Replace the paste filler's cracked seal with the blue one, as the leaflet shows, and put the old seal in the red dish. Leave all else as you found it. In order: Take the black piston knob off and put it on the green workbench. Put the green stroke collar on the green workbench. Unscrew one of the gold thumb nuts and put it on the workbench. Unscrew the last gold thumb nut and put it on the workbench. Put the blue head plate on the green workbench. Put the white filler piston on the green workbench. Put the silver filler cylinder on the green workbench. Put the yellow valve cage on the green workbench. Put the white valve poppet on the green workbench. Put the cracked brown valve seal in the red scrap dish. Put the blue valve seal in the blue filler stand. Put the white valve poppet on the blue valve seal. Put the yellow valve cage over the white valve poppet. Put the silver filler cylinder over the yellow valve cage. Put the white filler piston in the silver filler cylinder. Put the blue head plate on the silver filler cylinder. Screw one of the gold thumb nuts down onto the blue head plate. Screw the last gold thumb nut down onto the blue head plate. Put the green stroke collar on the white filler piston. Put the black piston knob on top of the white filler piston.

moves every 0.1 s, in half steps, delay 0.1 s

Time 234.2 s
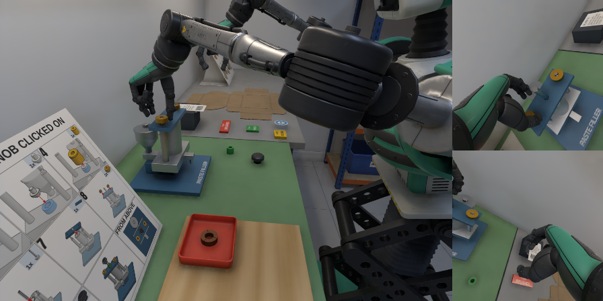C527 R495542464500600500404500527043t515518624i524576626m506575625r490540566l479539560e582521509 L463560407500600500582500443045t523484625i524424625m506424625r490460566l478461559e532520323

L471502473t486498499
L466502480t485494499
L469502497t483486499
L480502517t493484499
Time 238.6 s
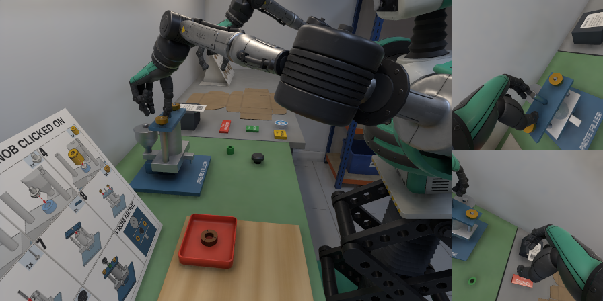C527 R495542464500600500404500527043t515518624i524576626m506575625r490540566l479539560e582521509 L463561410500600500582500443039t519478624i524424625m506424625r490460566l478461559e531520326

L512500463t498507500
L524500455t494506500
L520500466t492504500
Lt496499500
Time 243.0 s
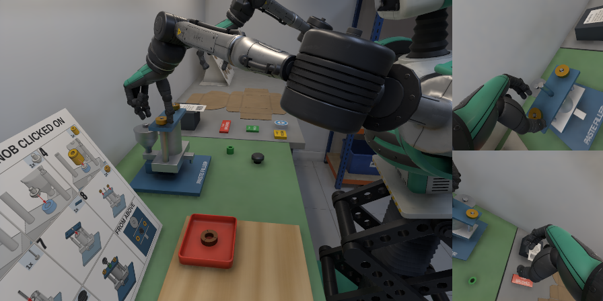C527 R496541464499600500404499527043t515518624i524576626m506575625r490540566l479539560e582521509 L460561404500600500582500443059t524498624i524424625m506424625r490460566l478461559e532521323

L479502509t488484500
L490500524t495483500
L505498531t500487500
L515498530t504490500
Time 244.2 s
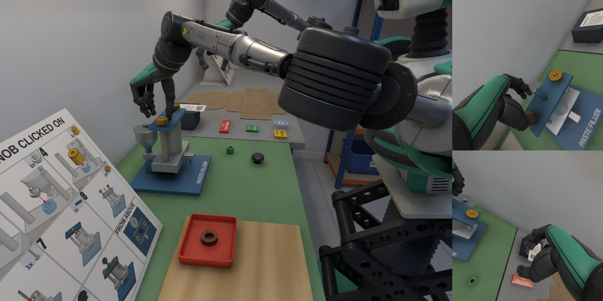C527 R495542464500600500404500527043t515518624i524576626m506575625r490540566l479539560e582521509 L464561407500600500582500443040t523480624i524424625m506424625r490460566l478461559e532521323

L518498466t492505500
L509498489t495500500
Lt498497500
hold
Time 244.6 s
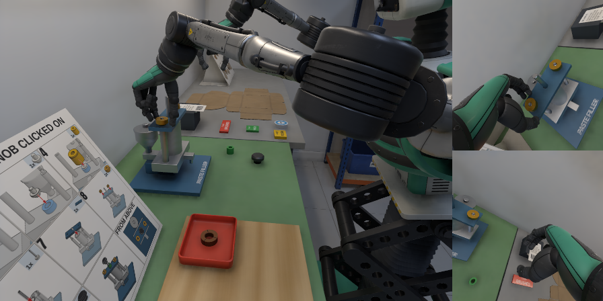C527 R495542464500600500404500527043t515518624i524576626m506575625r490540566l479539560e582521509 L467561401500600500582500443046t515486625i524424625m506424625r490460566l478461559e534520317

hold
hold
L479498507
L457498513
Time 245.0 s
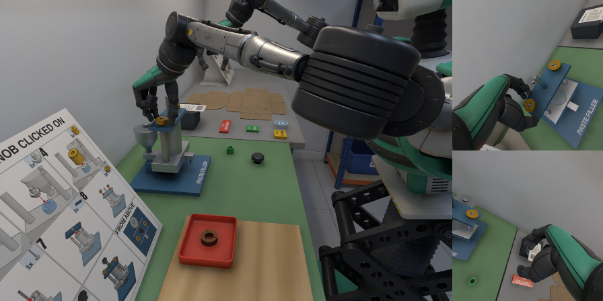C527 R495542464500600500404500527043t515518624i524576626m506575625r490540566l479539560e582521509 L466561402500600500582500443044t515483625i524424625m506424625r490460566l478461559e534520317

L459500509
L467500501t500494499
L473500504t500487499
L479500512t502485499
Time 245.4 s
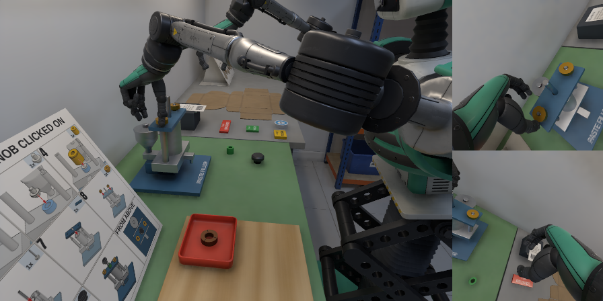C527 R495542464500600500404499527043t515518624i524576626m506575625r490540566l479539560e582521509 L459561402500600500582500443053t512492624i524424625m506424625r490460566l478461559e532521323

L477500519t504486499
L476500518t505490500
L492498491t503498500
L513498465t500504501
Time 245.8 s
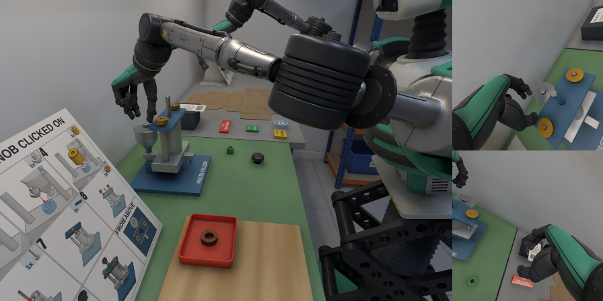C527 R495542464500600500404500527043t515518624i524576626m506575625r490540566l479539560e582521509 L454562405500600500582500443037t516476624i524424625m506424625r490460566l478461559e530522328

L532496461t499506501e518490447
L546498475
L552498500
L551500515
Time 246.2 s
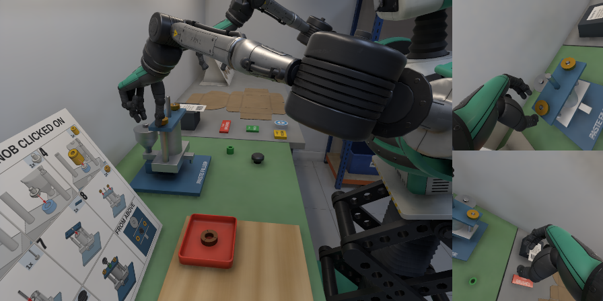C527 R495542464500600500404500527043t515518624i524576626m506575625r490540566l479539560e582521509 L461561399500600500582501443043t515482625i524424625m506424625r490460566l478461559e533521319

L531498515500494500500
L511498506500482500500
L503498500500448497500e500474523
L500500500500414497500
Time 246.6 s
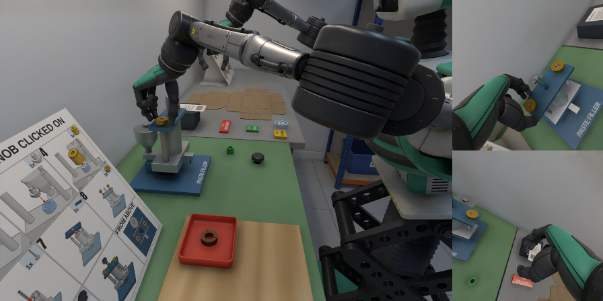C527 R495542464500600500404500527043t515518624i524576626m506575625r490540566l479539560e582521509 L467561401500600500588500453043t515482625i524424625m506424625r490460566l478461559e534520317

L500498503500398500500e494458566
L500498503500392500500
L500498503500392500500
L500500500499392499500e491488609
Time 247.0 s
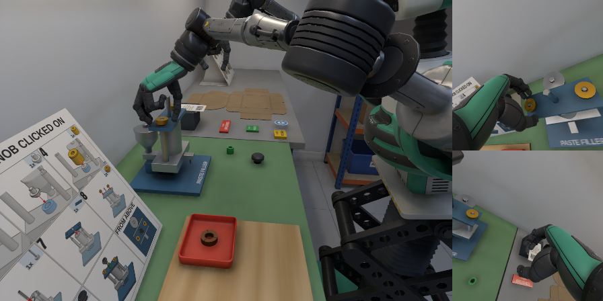C527 R495542464500600500404500527043t515518624i524576626m506575625r490540566l479539560e582521509 L466561401500600501594500535043t515482625i524424625m506424625r490460566l478461559e532512334

L500502500499392499500
L500498500499394499500
L503502500499406499500
L503502500499418499500
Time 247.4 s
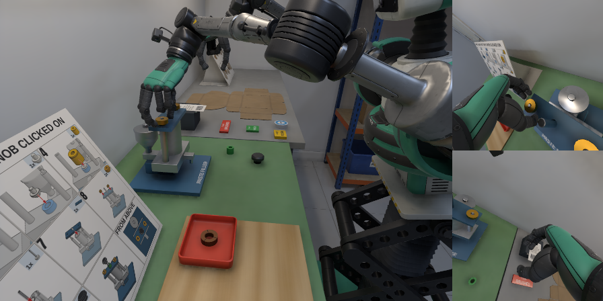C527 R495542464500600500404500527043t515518624i524576626m506575625r490540566l479539560e582521509 L466561401500600501551499586043t515482625i524424625m506424625r490460566l478461559e531513352

L501502499499430499500
L503502500499460499500
hold
L501498499500498500500
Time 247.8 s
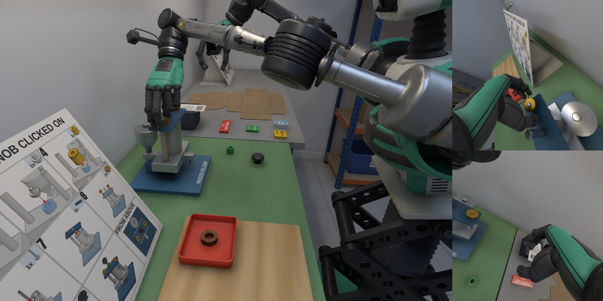C527 R495542464500600500404500527043t515518624i524576626m506575625r490540566l479539560e582521509 L466561401500600500513500599043t515482625i524424625m506424625r490460566l478461559e533521370

L500498497500500500500
L500500500
Lt500495500i500503500m500504500
L501500501500502500500t500490500i500509500m500509500
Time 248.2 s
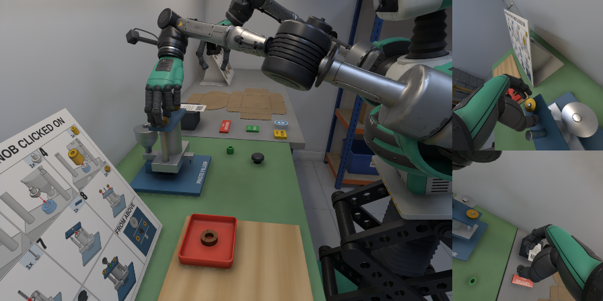C527 R495542464500600500404500527043t515518624i524576626m506575625r490540566l479539560e582521509 L466561401500600500513500599042t515482625i524424625m506425625r490460566l478461559e533521370

L500498500500504500500t500497500i500501500m500501500
L500498500500506500500t501487497i499506499m500506498r500499499l501500499
L500498500500506500500t500498500i500503500m500503500r500500501l501500500
L500498500500508500500t500496500m500505500r500500501
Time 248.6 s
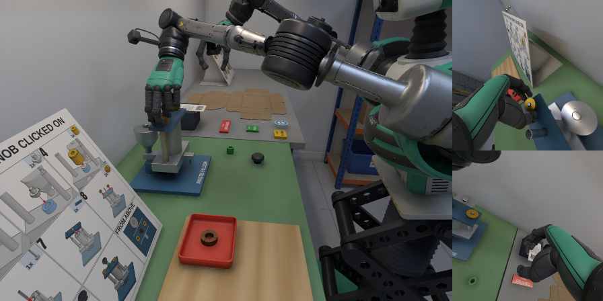C527 R495542464500600500404500527043t515518624i524576626m506575625r490540566l479539560e582521509 L466561401500600500516500599028t516473624i523430625m506430625r490460565l479461559e533521369

L501498499500520500500t499503501i500503501m500503501l500500501
Re501500499 L500498500500550500500t500494498i500502499m500502499e493464432
L500498500501580501500t502478493i499510497m500509496r500500498l500499498
L501496499501596501500t504464485i498516494m500516492r500500497l501500497
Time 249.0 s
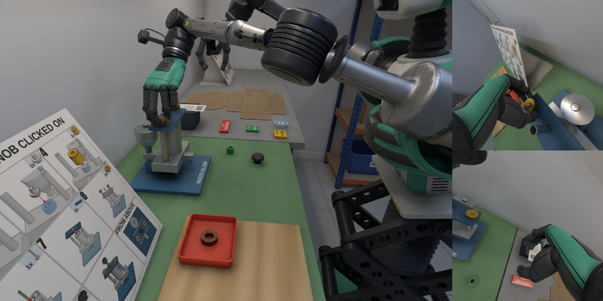C527 R495542464500600500404500527043t515518624i524576626m506575625r490540566l479539560e582521509 L466561401500600500542500591025t515473624i524433625m506433625r490460566l479461560e532517362

L501498499500604500500t504461482i498518494m499519491
L499496499500608500500i497519493m499519491r500500497l501500497
L499496499501610501500r500500497
L500496497501608501500t502464483i497517494m501518492l500500498e513518398
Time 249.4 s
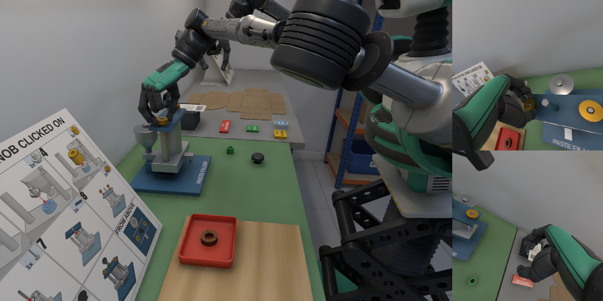C527 R495542464500600500404500527043t515518624i524576626m506575625r490540566l479539560e582521509 L467561402501600500593500536020t517470624i524435624m504434624r491460563l479461556e531513338

L499496496501608501500t501467485i498516495m501517493r500500497l500500498
L497496497500606500500t500470488i498514496m501515494l500500498
L497498497501604501500t500474490i498512496m500513495r499500497l500499498e507540449
L497498497501604501500t499479492i498509497m500511496l500499498
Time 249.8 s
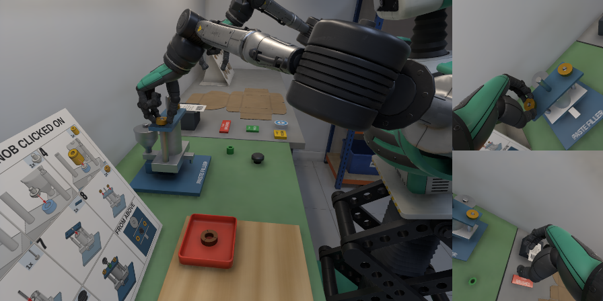C527 R495542464500600500404500527043t515518624i524576626m506575625r490540566l479539560e582521509 L467561402501600499591499458021t517470624i524435625m506434625r491460559l479461553e533519320

L497498497501604501500t498483495i498507498m500508497r500499498
L496500499503578500500t498487497i498505499m500507498l500499499
L497500500503536500500t498485495i498507498m500509496l500499499
Lt499480493i499508497m500510496r499499499
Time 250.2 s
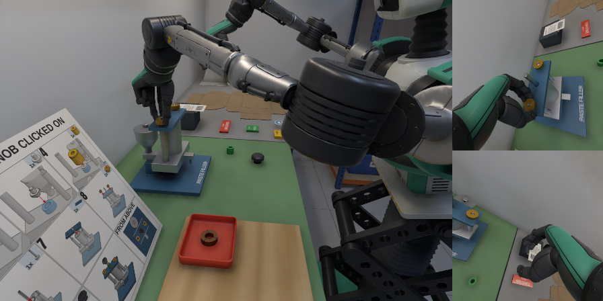C527 R495542464500600500404500527043t515518624i524576626m506575625r490540566l479539560e582521509 L467561402500600500549500413022t516472624i524435625m506434625r491460557l479459552e532527317

Ll500499499
hold
L497498500500496500500t499490497i499504499m500505498
L497498500500494500500t500501500i499500500m500499500r501500501l500501500
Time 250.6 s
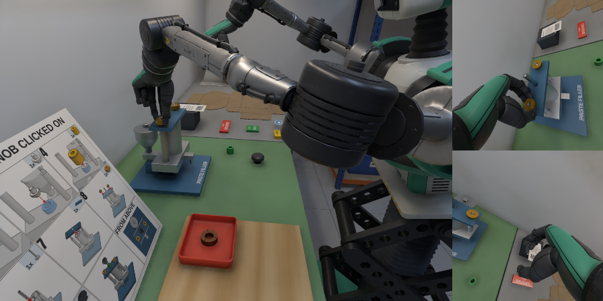C527 R495542464500600500404500527043t515518624i524576626m506575625r490540566l479539560e582521509 L467561401500600500548501412021t516471624i524435624m506434625r490459556l478458551e532528317

L497498500500490500500t500501500i499499500
L497498500501486499500t500501500i500498500m500498500
L499498499500462497500t500501500i500497500m500498500e507476496
L500498500499428499500t500502500i500496500m500496500
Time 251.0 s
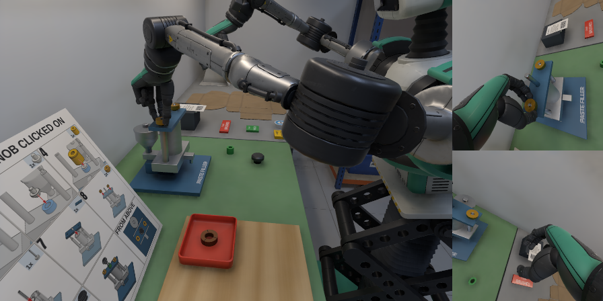C527 R495542464500600500404500527043t515518624i524576626m506575625r490540566l479539560e582521509 L467561402500600501556500417026t516474624i524433625m505432625r491459557l478459551e532527317

L501498501500406500500t499505500i500495501m500496500r500501502l501501503
L503500503500396500500i500497501r500502503
L500498503500390500500t499503500m501498500r499501506l501501506e496456554
L499498501500388500500
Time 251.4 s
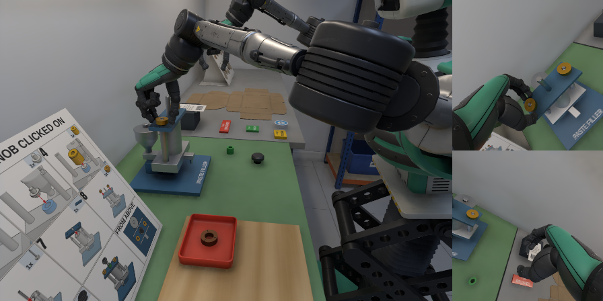C527 R495542464500600500404500527043t515518624i524576626m506575625r490540566l479539560e582521509 L467561401501600501596499473035t515478624i524428626m506428625r491460560l479460554e534519319

L499498501499410501500l500501503e491470575
L501498501499452501500r500500502l500500502
Lr500500502l500500502
L501500499499498499500
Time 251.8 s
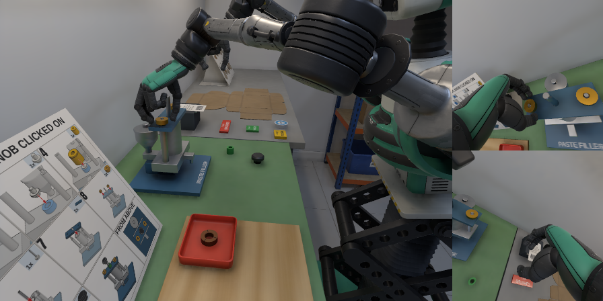C527 R495542464500600500404500527043t515518624i524576626m506575625r490540566l479539560e582521509 L466561402499600501597500525036t515479624i524428626m506427625r490460564l479461558e532513331

hold
Ll500500501
Lr500500501
Lt500498500i500503500m500502500
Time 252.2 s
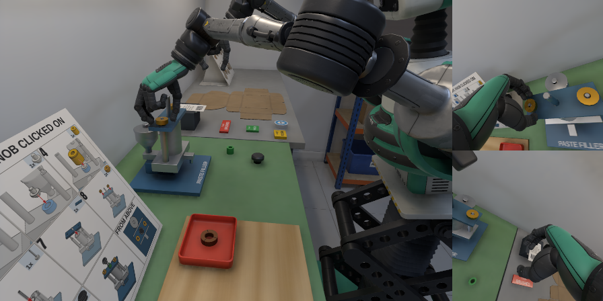C527 R495542464500600500404500527043t515518624i524576626m506575625r490540566l479539560e582521509 L466561401500600500597500525036t515479624i524428626m506427625r490460565l478461559e532513332

L501498499500502500500t500495500i500506500m500505500
L501500499500504500500
L500500500500504500500t500496500i500505500m500505500
L500500500500504500500t500496500m500504500
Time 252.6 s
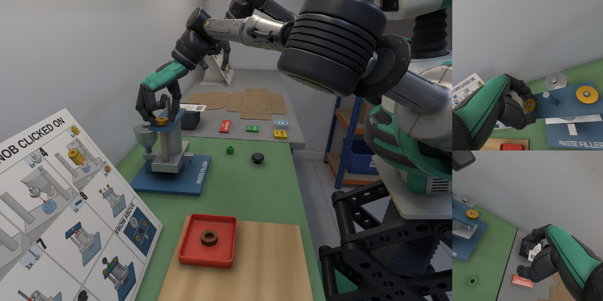C527 R495542464500600500404500527043t515518624i524576626m506575625r490540566l479539560e582521509 L467561401500600500597500523027t515475624i524433626m506432625r490460566l478461560e532513332

L500498500500508500500t500496499i500504499m500502499
L501498499500518500500t502480494i498511496m499508496r500499498l501500498
L501500499500550500500t503466486i497518493m499515493r500500497
L501498499500586500500t504461482i497520492m499518492l501500497e511522434
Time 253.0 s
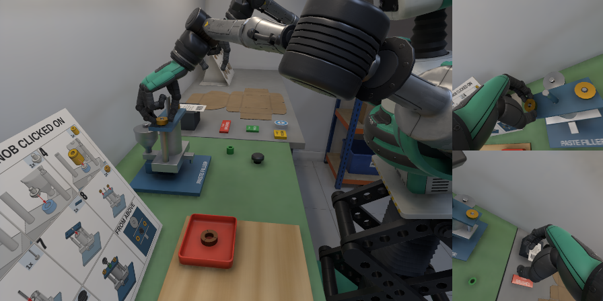C527 R495542464500600500404500527043t515518624i524576626m506575625r490540566l479539560e582521509 L467561402500600500599500512022t516472624i524435625m506434624r490460565l479461559e533513330

L500498497500604500500i497521492r500500497
L500498497501608501500r500500497l501500497
L499498499501606501500t503465484i497519493m500517493r500500497
L499500499501602501500t502469487i497517494m500515494r500500497l500500498
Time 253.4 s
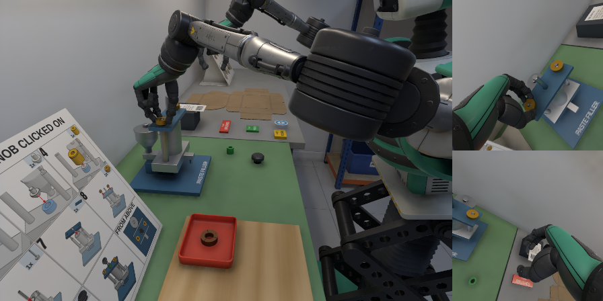C527 R495542464500600500404500527043t515518624i524576626m506575625r490540566l479539560e582521509 L467561402501600499580499440020t517471624i524436625m505435624r490460562l479461556e534520318

L499500499501576501500t500474490i498515495m500512495r500500497l500500498
L499500499503536500500t499478492i498512496m501510496l500500498
Lt497482494i498511497m501507497r500499497l500499498
Lt496484495i498509497m501506498l500499498
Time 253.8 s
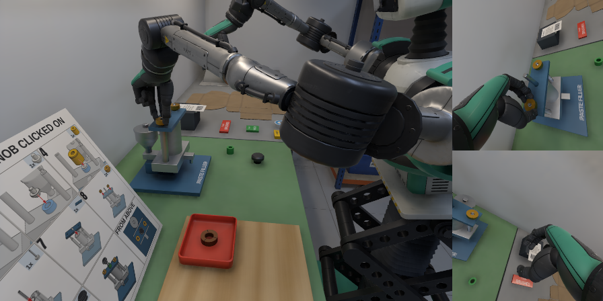C527 R495542464500600500404500527043t515518624i524576626m506575625r490540566l479539560e582521509 L467561402500600500547500412021t518471624i524436625m506435624r490460559l479461553e532528318

Lt496486496i498509498m500506498
L500500500500498500500t498493498i500505499m500503499r500500501l501500500
L500500500500494500500t501500500i501500500m500501500r500501501l500501501
L500500500500490500500t501500500i500499500m500499500
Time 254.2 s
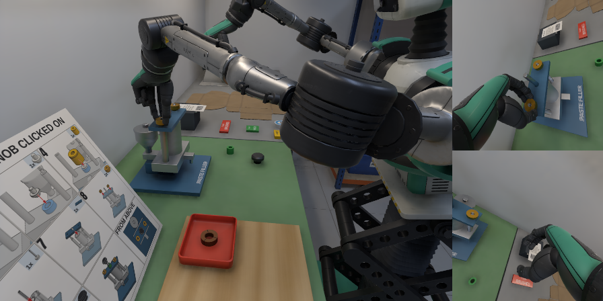C527 R495542464500600500404500527043t515518624i524576626m506575625r490540566l479539560e582521509 L467561402500600501549501413023t518473624i524435626m506435625r490460557l479460552e532528318

L500500500500488500500t500501500i500498500m500498500
L500500500500464500500t500501500i499498500m500497500
L500498500499428499500t500503500i500497500m500496500
L501496501500404500500t498506500i500495500m500495500r500500502l500500503e510454510
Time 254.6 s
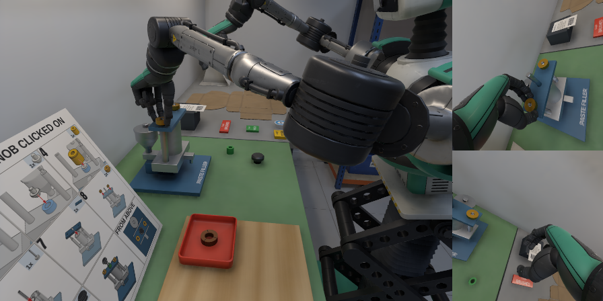C527 R495542464500600500404500527043t515518624i524576626m506575625r490540566l479539560e582521509 L467561401500600500566500425027t518475624i524433626m506432625r490460558l478461553e532526317

L503496503500394500500t498505500r500499505
L501498501500410500500t498502500
L500498503500452503500t498500500r500500503l501500502
L500498500499486501500r500500502
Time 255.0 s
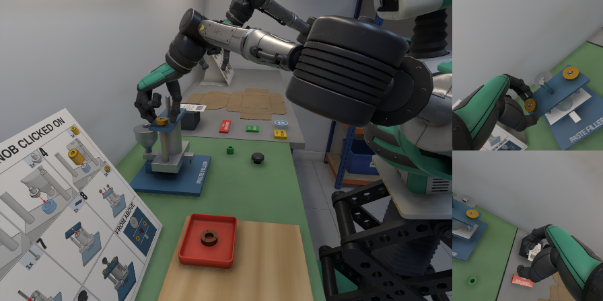C527 R495542464500600500404500527043t515518624i524576626m506575625r490540566l479539560e582521509 L467561402500600501598500483036t516479624i524428626m506428625r490460562l478461556e533518321

Lr500500502l500500502
Li499500500l500500502
Lt500495501i499506500m501504501r500500502l500500503
L501500501500502500500t500495501
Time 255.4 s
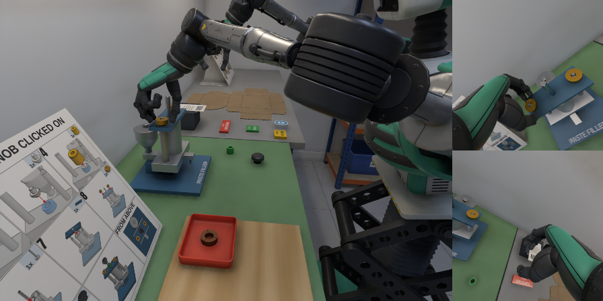C527 R495542464500600500404500527043t515518624i524576626m506575625r490540566l479539560e582521509 L467561401500600500599500485036t515479624i524428626m506428625r491460565l478461558e533517322

L500500500500504500500t500495500i500506500m500504500
L500500500500506500500i500502500m500503500
L500500500500506500500t501488497i500506498m499506498l500500499
L501500499500510500500t502475492i499512496m499511496r500500497l500500497
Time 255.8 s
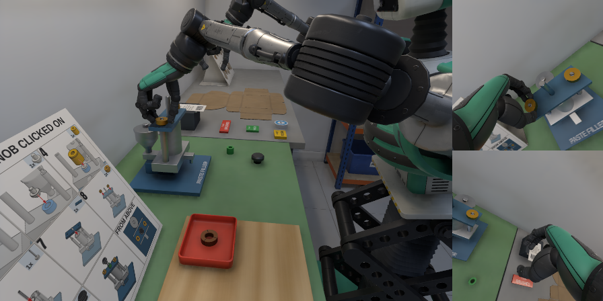C527 R495542464500600500404500527043t515518624i524576626m506575625r490540566l479539560e582521509 L467561402500600500598500481026t515474625i524434626m506433625r491460566l479461560e533518322

L501500499500530500500t502475492i498512496l501500497e503504486
L500498500500568500500t502473490i498514496m500512495
L499498499500594500500t502470488i497516495m500513494r500500497l501499498
L499500499500604500500t500467486i498518494m500515494l500500498
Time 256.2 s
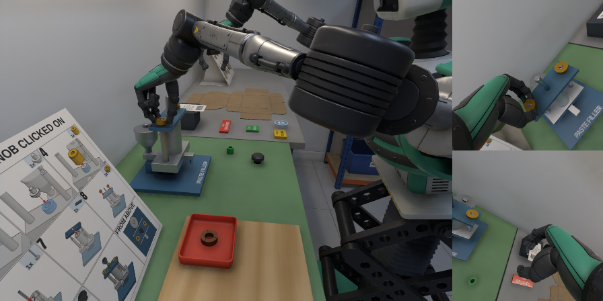C527 R495542464500600500404500527043t515518624i524576626m506575625r490540566l479539560e582521509 L467561402500600500586499449021t519471624i524435625m505435624r491460563l479461557e534520318

L500500500501594501500t498465485i497519493m500515494r499500497l500500498
L500498500501558501500t495467486m501513494r499500497l500500498e493522507
Lt492472488i497516494m501511495l500499498
Lt488478492i498513496m502508497r500499497l500499498
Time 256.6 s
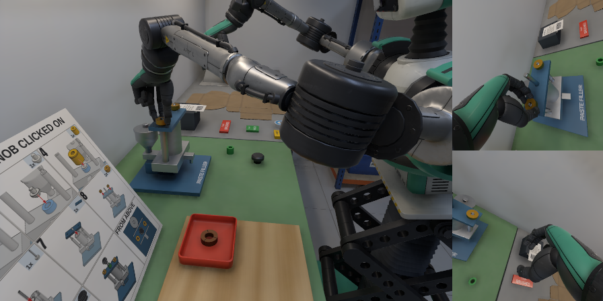C527 R495542464500600500404500527043t515518624i524576626m506575625r490540566l479539560e582521509 L466561401500600500548500412019t524470624i523435625m505437624r490460559l479460554e532528318

Lt486483494i499510497m502505498l500499498
Lt485486495i499509497m502504498l500499498
L501500501t491489497i500507498m501503499r500499499
Lt497494498i500504499m500502499
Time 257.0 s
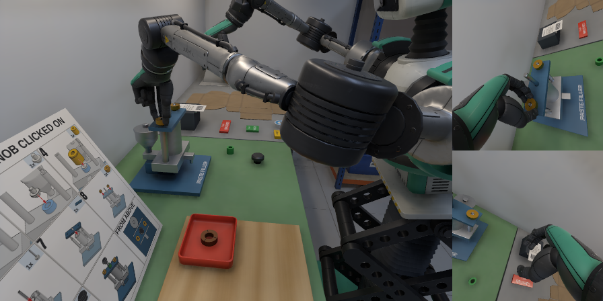C527 R495542464500600500404500527043t515518624i524576626m506575625r490540566l479539560e582521509 L467561401500600500548500412022t519472624i524434625m506435625r490459557l478459551e532527318

L500498500t503499500i499500500m499501500r500500501l500501501
Lt504500500i499498501m499501500
L500498500t503500500i499497500m500499500
L500488500t501501500i500497500
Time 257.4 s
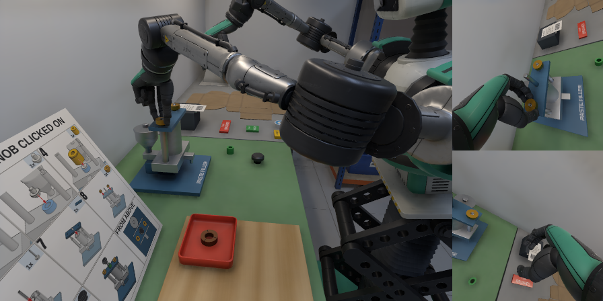C527 R495542464500600500404500527043t515518624i524576626m506575625r490540566l479539560e582521509 L467561402500600500548500412025t522474625i523433626m505434625r490459558l478460552e532527318

L500472500t500502499i500497499m500497499
L504448504t497509500i500492500m500491500r500500502l501501502
L510426507t495514500i500487500m500486500r500501504l501502503e503466514
Re503494500 L518422516500498500500t495512500i500489500m501488501l501501505e504460518
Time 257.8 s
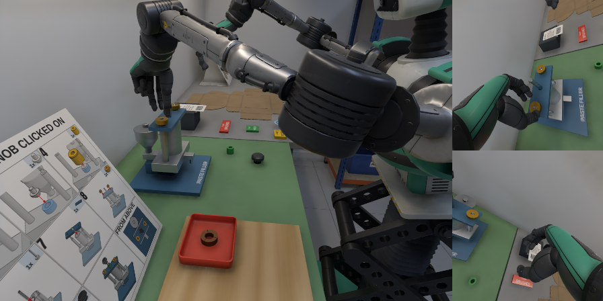C527 R495542464500600500404500527043t515518624i524576626m506575625r490540566l479539560e582521509 L467551402500600500548500412040t519481624i523425625m505425625r490460560l479461554e532523320

L526438527500494500500t496507500
L532460536500484500500r500500502
L537490539500472500500r500500502l500500502
L542510546500464500500t499500500r500500502
